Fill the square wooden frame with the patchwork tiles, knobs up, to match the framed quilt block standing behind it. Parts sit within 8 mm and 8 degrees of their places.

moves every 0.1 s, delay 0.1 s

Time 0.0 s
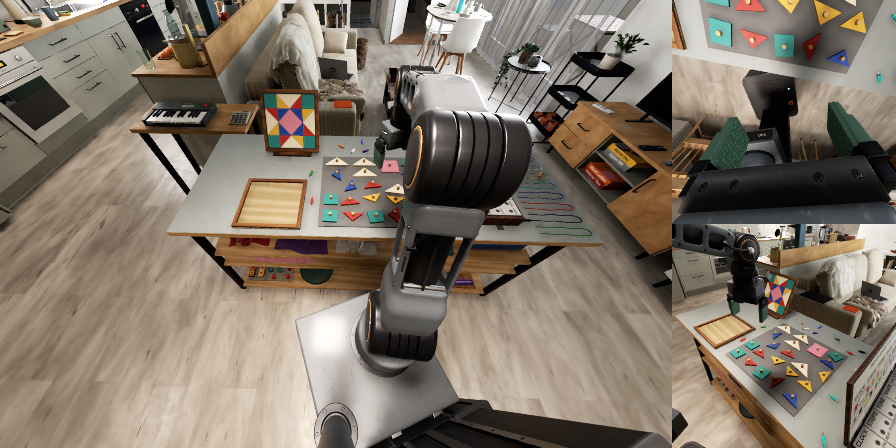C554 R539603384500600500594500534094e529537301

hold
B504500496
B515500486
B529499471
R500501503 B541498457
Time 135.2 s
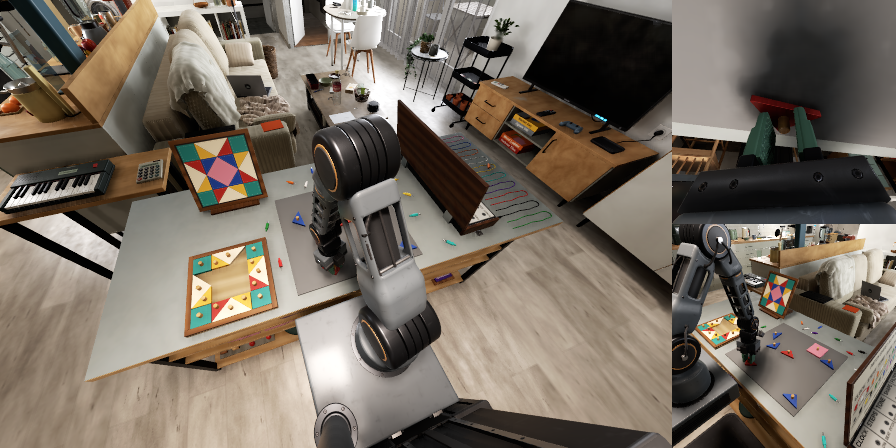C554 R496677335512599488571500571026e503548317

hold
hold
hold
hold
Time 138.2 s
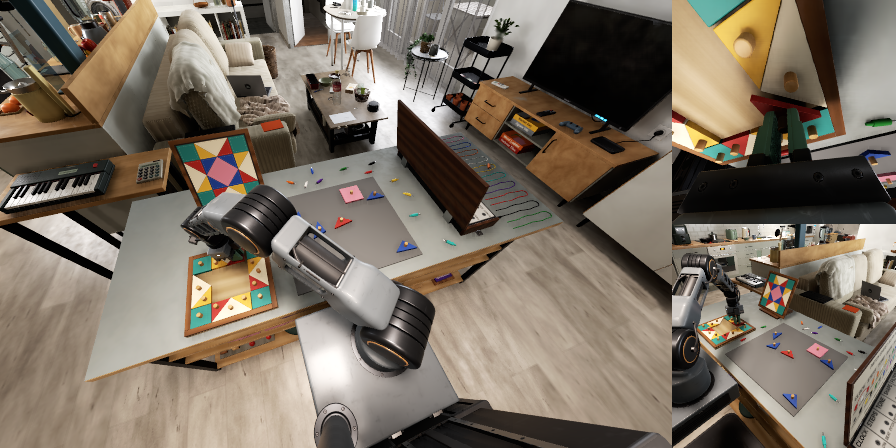C554 R412673344517598501494500600012e465576310

hold
R501501500
R501503500
R501505500
R501507500
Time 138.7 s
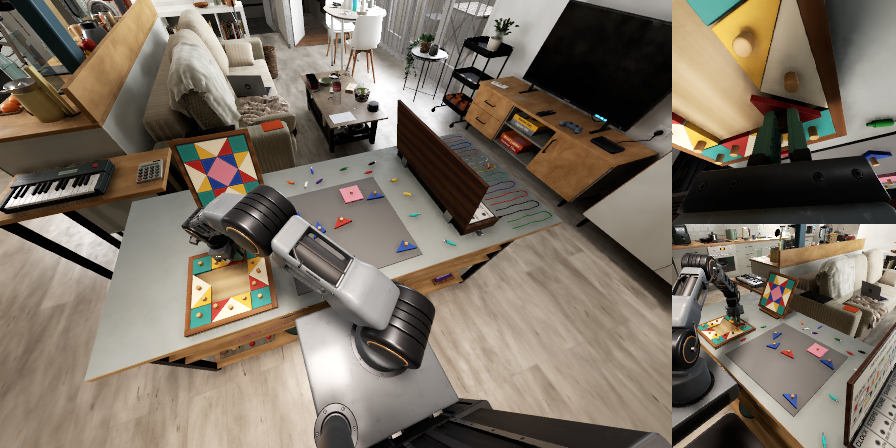C554 R413674344517598501494500600012e465576310

R501507501
R500505503
R500502506
R500501507
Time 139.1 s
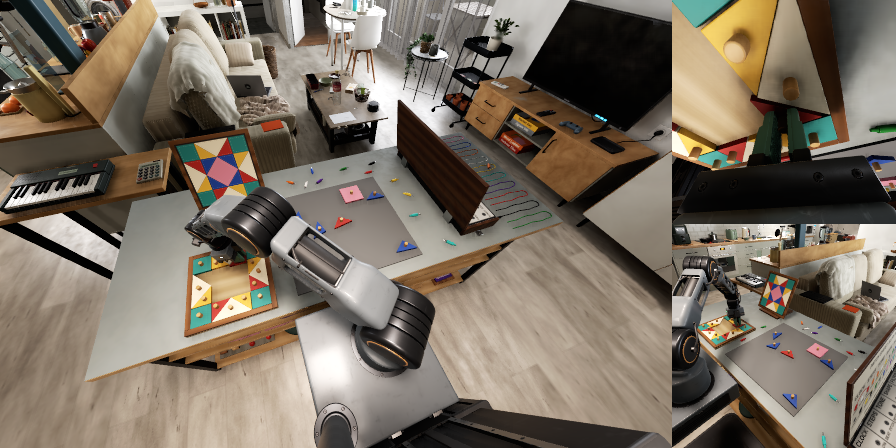C554 R413677344517598501495500600012e464578311

R500501505
hold
hold
R500501501500500500510
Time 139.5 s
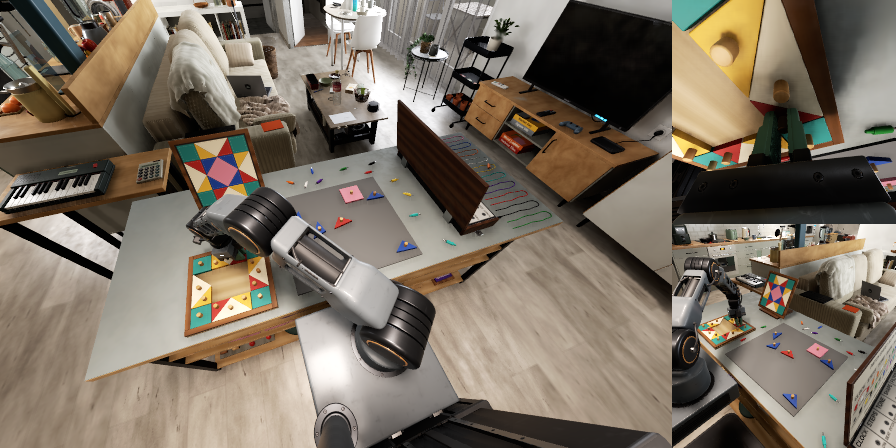C554 R413677346517598501495500600012e464579312

hold
hold
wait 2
R501500500
hold
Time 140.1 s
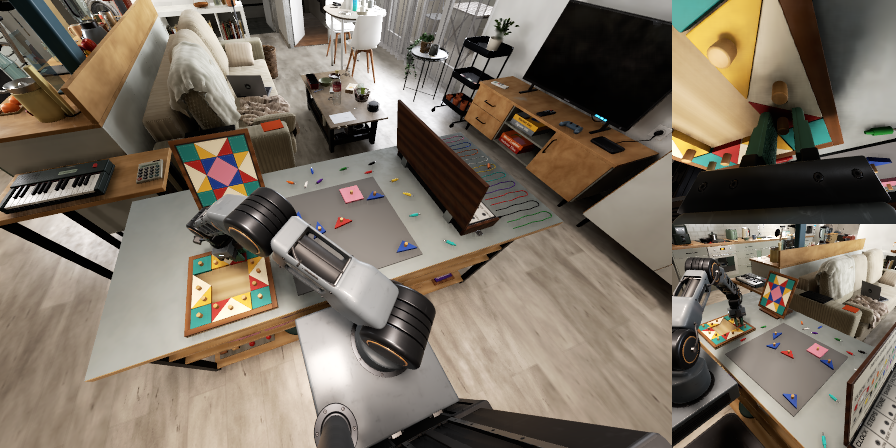C554 R413677346517598501494500600022e464579312

hold
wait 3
R500500499
hold
hold
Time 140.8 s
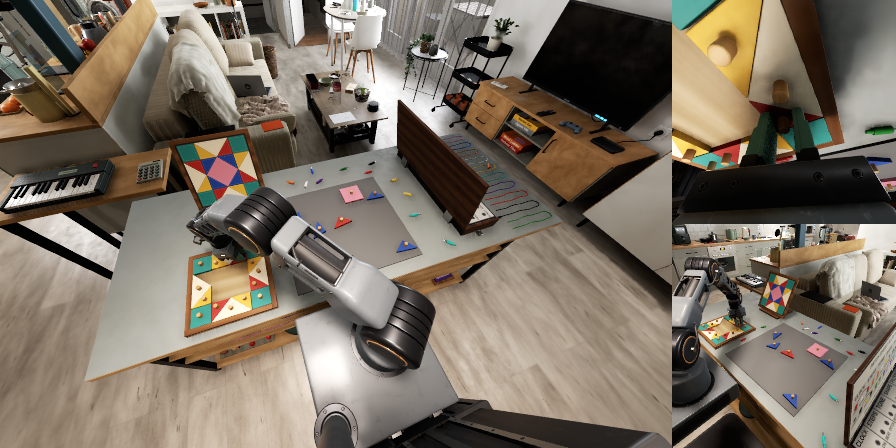C554 R413677346517598501495500600022e464579312

hold
R500488500
R502477501
R513473505500500501500
R526475511500501502504
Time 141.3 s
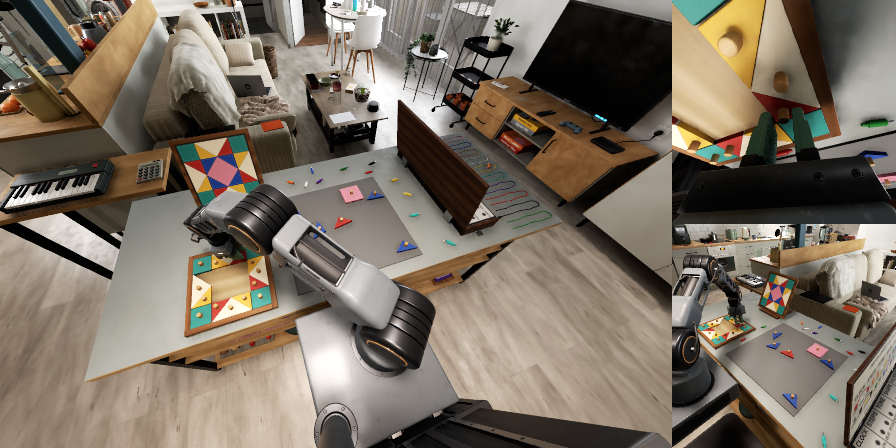C554 R414671347517599501494500600022e467572311

R538482517500502502500
R546489521500502502500
R549493522500502503500
R550494522500503503500
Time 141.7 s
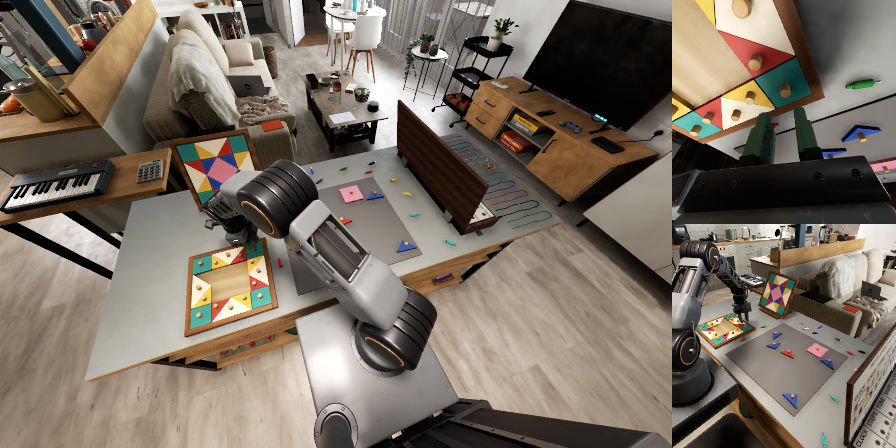C554 R431664354513599500497500600026e479561314

R550495522500503502500
R549496523500502502500
R549498523500502502500
R550500522500502502500
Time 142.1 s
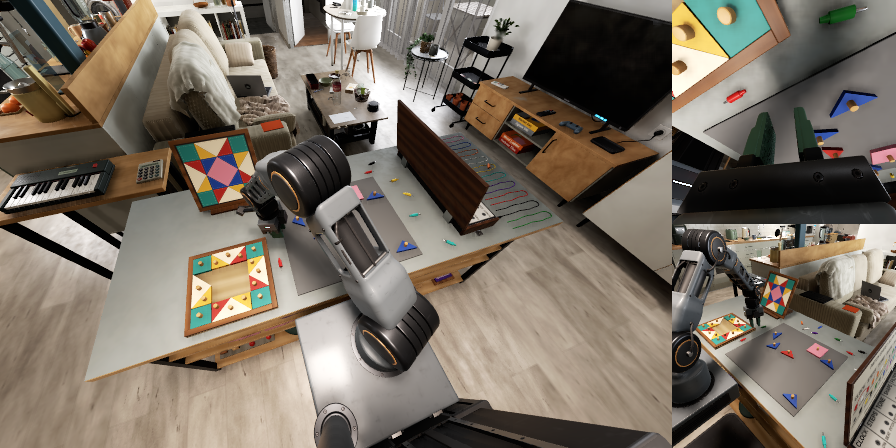C554 R450662363509600500500500600026e489555317

R549502522500502502500
R550503522500502502500
R550504522501502502500
R549505522501503502500
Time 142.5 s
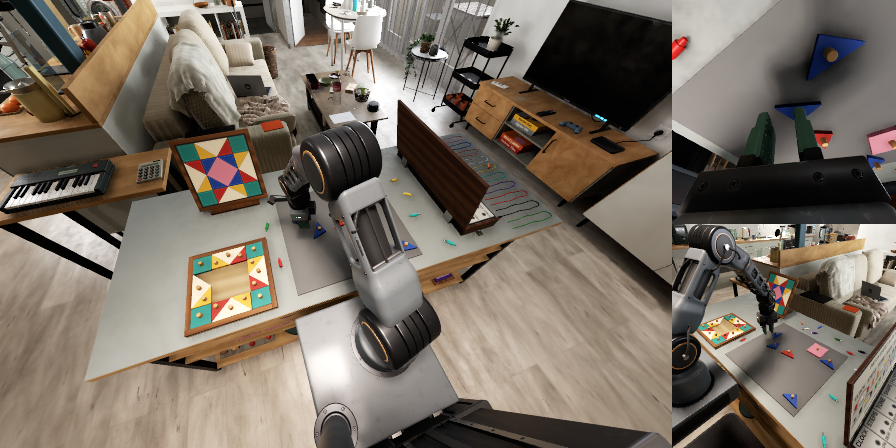C554 R472663373505600499504500600026e500553321

R549507522500503502500
R548509522500502502500
R541518519501502502500
R531524514501502502500
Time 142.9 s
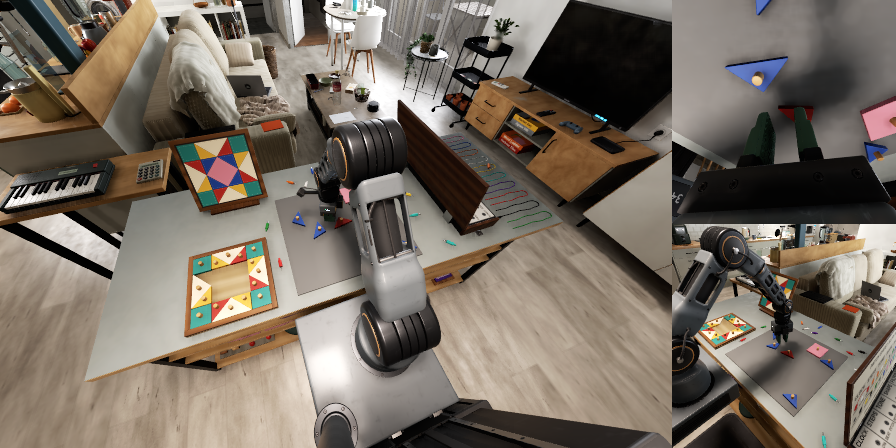C554 R494666382501600499507500600026e510554327

R516517507
R505506502
hold
hold
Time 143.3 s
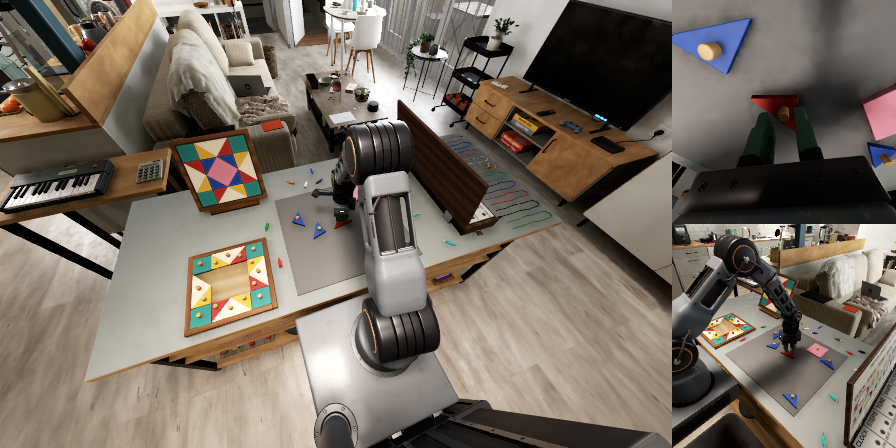C554 R502673386499600500509500600026e514558333

hold
hold
R500510500
R500519500500500500474
R500514500
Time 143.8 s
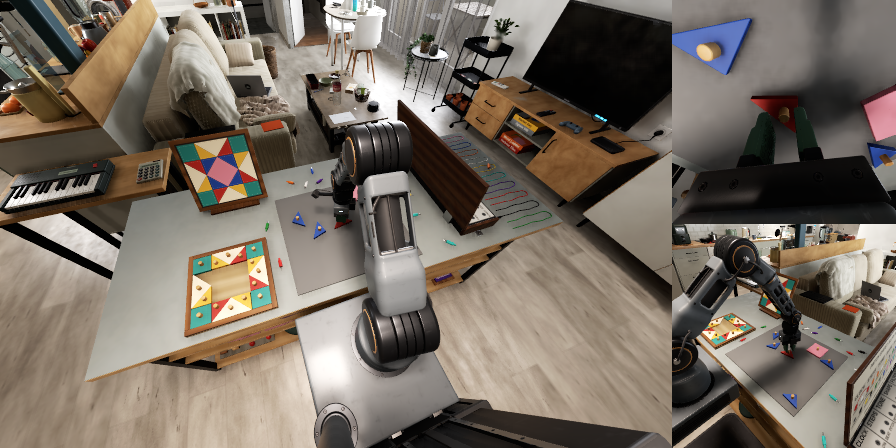C554 R502674386500600500509500600026e514559334

R500504500
hold
hold
hold
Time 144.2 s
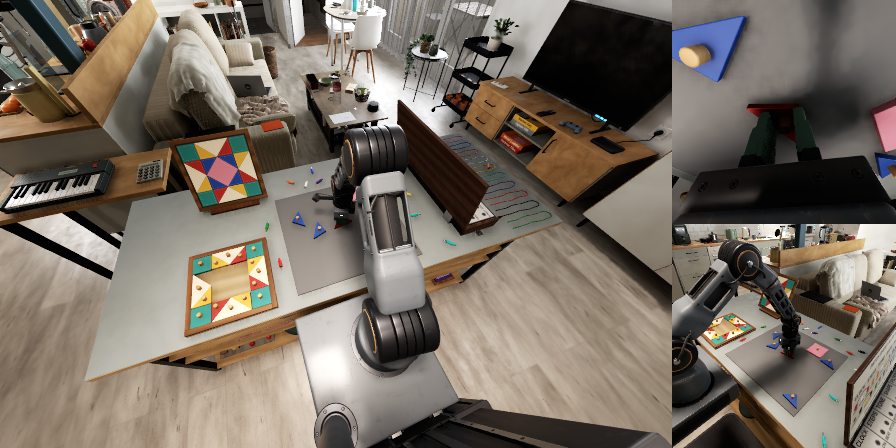C554 R502678386500600500509500600015e514561335

hold
hold
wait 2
R500488500
R498476499
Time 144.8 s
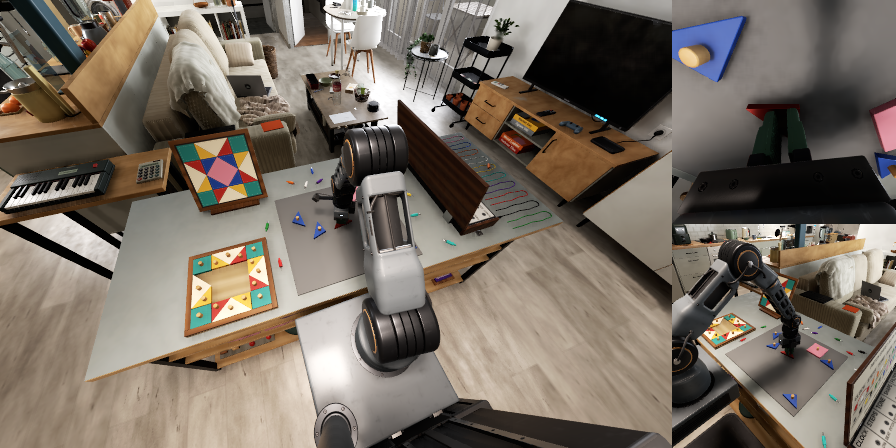C554 R502678386500600500509500600012e514561335

R488473493499504500500
R476476488499507500500
R465484483500509500500
R458491478500511500500
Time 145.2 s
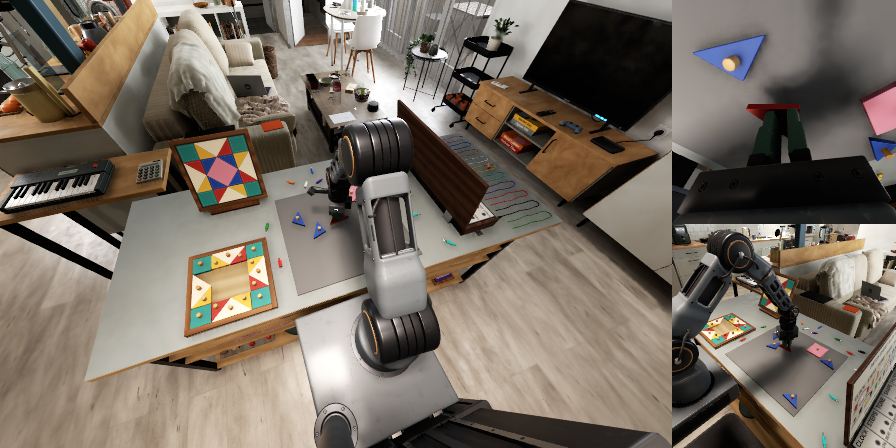C554 R495666382500600500516500599012e510553327

R454494476500511500500
R454495476499511500500
R454495477499511501500
R454496477500510501500
